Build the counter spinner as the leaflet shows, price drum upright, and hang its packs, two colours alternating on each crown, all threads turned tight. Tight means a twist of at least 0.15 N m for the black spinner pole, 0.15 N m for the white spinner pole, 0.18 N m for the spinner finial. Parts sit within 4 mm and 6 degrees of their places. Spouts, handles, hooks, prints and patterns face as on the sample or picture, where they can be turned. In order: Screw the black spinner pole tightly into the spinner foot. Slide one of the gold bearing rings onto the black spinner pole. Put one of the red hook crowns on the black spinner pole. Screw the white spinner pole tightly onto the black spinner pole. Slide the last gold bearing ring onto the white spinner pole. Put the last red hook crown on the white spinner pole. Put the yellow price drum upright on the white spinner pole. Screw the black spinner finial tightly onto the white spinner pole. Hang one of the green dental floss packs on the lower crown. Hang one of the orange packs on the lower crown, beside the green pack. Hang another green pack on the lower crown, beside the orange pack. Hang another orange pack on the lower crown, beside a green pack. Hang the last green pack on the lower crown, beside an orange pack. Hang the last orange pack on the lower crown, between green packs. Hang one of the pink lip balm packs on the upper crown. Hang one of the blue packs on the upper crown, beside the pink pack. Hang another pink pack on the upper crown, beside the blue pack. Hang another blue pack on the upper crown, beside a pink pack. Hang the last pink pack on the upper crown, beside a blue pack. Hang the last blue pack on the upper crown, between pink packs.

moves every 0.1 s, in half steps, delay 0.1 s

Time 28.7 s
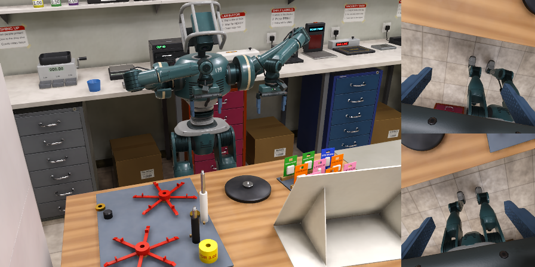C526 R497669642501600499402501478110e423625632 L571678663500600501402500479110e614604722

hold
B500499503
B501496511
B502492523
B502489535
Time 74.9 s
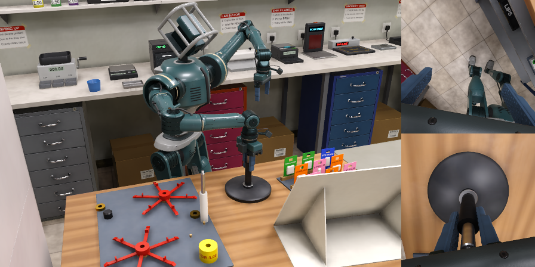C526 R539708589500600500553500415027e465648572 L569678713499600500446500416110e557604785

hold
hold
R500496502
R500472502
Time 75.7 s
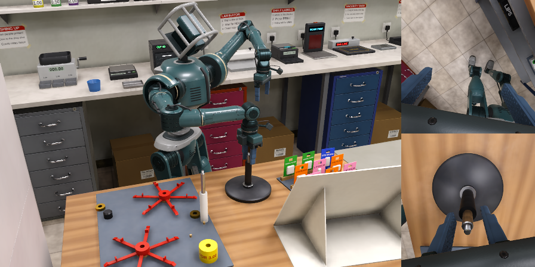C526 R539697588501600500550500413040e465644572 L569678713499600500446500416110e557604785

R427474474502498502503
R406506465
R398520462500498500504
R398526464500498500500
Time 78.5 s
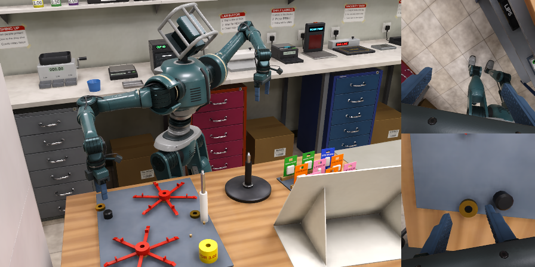C526 R392719561501600500557500418054e370653632 L569678713499600500446500416110e557605785

R496508499
hold
hold
R499522494
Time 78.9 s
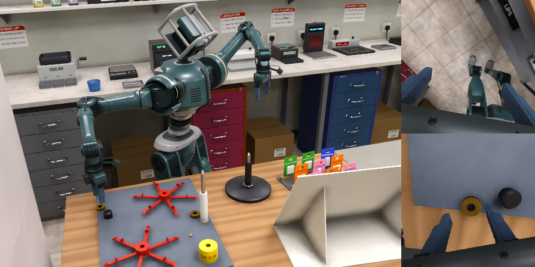C526 R390722560500600500558500419054e370654632 L569678713499600500446500416110e557605785

R500542488
R499544490
R501532496
R500518500
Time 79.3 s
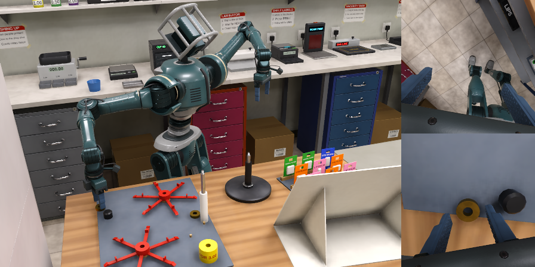C526 R390729559500600500558500418054e371655629 L569678713499600500446500416110e557605785

hold
hold
R500500500500500500460
R500500502500500500460
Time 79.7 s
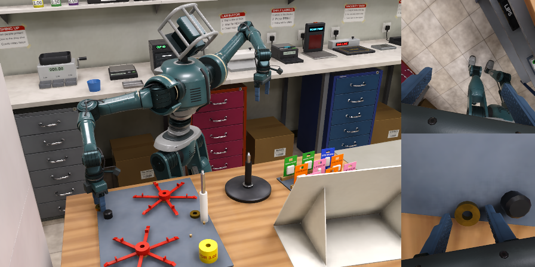C526 R390731559500600500558500419054e371656629 L569678713499600500446500416110e557605785

R500500502500500500460
R500500500500500500460
hold
hold
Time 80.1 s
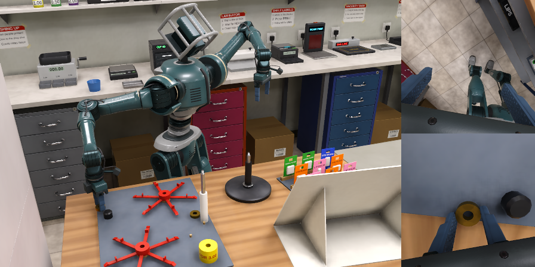C526 R390731559500600500558500419038e371656629 L569678713499600500446500416110e557605785

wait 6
R502476500e499502504
R510452499
R542446500500498500500
R577454498500494500500
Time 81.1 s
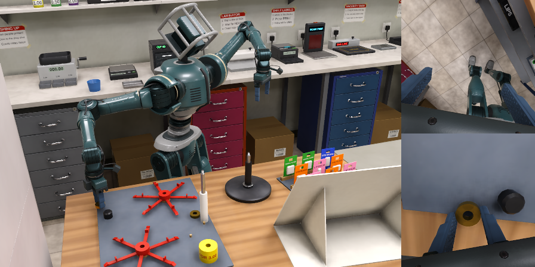C526 R390726559500600500558500418038e371655630 L569678713499600500446500416110e557605785

R595460497500494500500e509490467
R601464498500494500500e511496461
R603464500500494498500e514500457
R603464502500492498500e519498450
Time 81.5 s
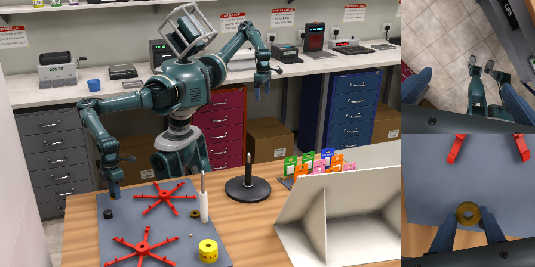C526 R409717558499600500561500421038e372653624 L569678713499600500446500416110e557605785

R602464504502492500500e524500443
R602466506500494500500
R602468508500494500500
R602468510500494498500
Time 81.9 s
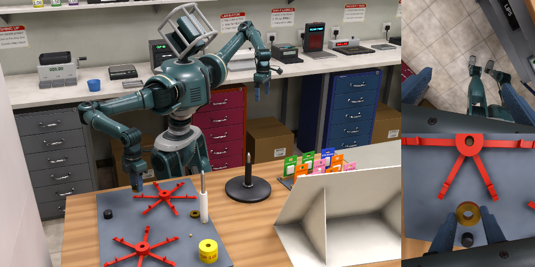C526 R431710559500600500565500424038e377652612 L569678713499600500446500416110e557605785

R604468510500494498500
R601468512500494500500
R601468514500494500500
R601468516500494500500
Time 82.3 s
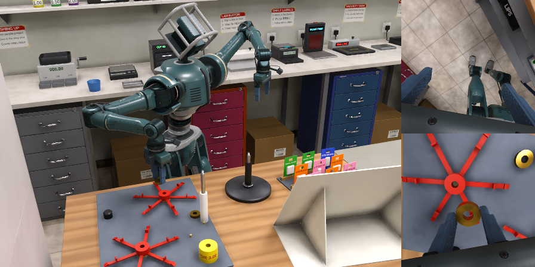C526 R453703562500600500569500427038e386650598 L569678713499600500446500416110e557604785

R601468518
R600468522500496500500
R600468524500494498500
R599468526500494498500
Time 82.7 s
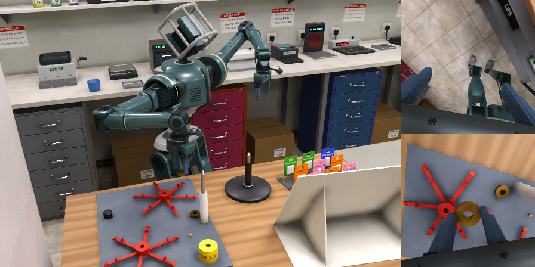C526 R474696566499600500571500430038e402648584 L569678713499600500446500416110e557604785

R599468528500494500500
R597468529500494500500e596482465
R597466529500494500500e593476470
R597466531500494500500
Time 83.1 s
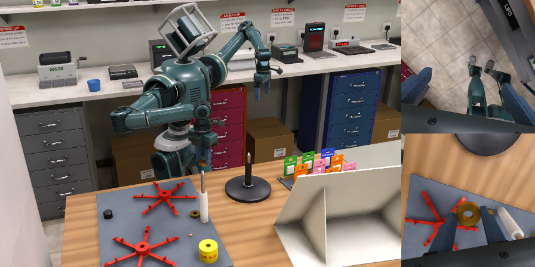C526 R496689572500600500574500433038e421646574 L569678713499600500446500416110e557605785

R594466535500492498500
R594464535500492498500
R594464537500494500500
R594464539498494500500
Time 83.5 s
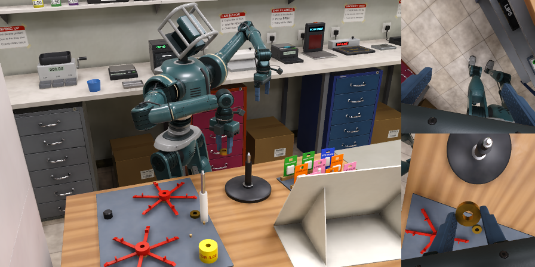C526 R516681579500600500578500437038e442641570 L569678713499600500446500416110e557604785

R590464538498494498500
R584468534500494498500e584472520
R561488524
R534510515500498500500
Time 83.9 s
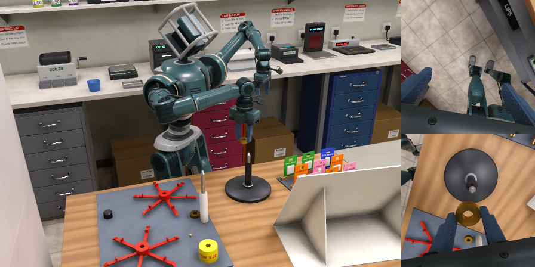C526 R535674587500600500580500440038e463635573 L569678713499600500446500416110e557605785

R513516506
hold
hold
hold
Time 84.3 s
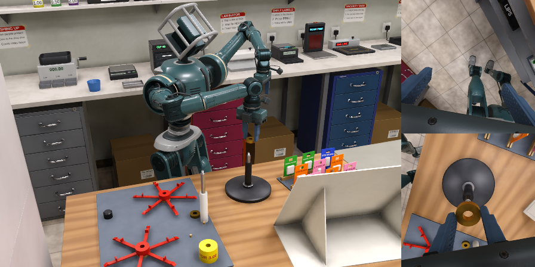C526 R540676589500600500581500441038e468635574 L569678713499600500446500416110e557605785

R495524495
R491548493
R493556495
R494550497
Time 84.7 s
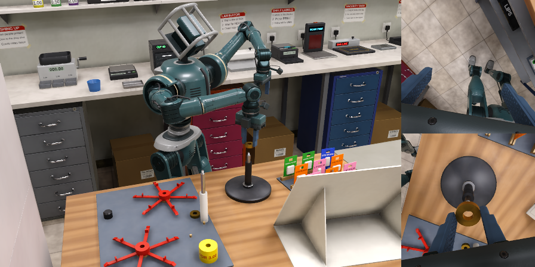C526 R539682588500600500581500441038e466637573 L569678713499600500446500416110e557605785

R498538498
R500526500
R500520500
R498520500
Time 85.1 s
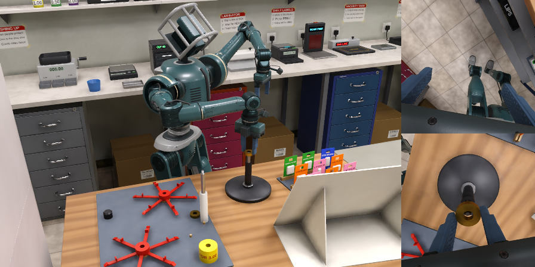C526 R539689588500600500581500441038e465641573 L569678713499600500446500416110e557605785

R500512500
hold
hold
hold
R500518500
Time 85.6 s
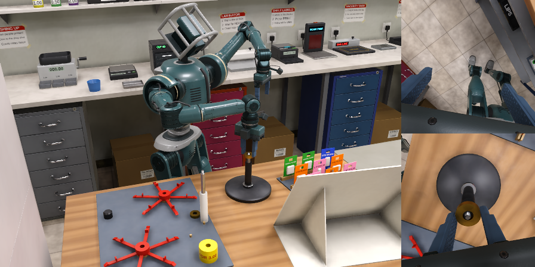C526 R539692588500600500581500441038e465642572 L569678713499600500446500416110e557605785

R500536500
R498538500
R500526500
R500512500
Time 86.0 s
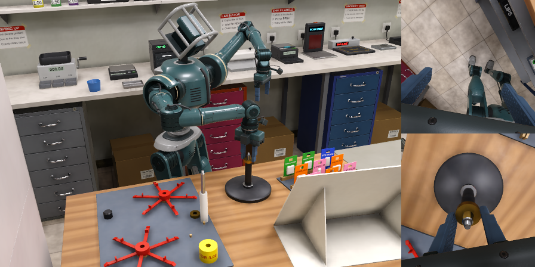C526 R539698588500600500581500441038e465645572 L569678713499600500446500416110e557605785

R500504500
hold
hold
R500506500500498500513
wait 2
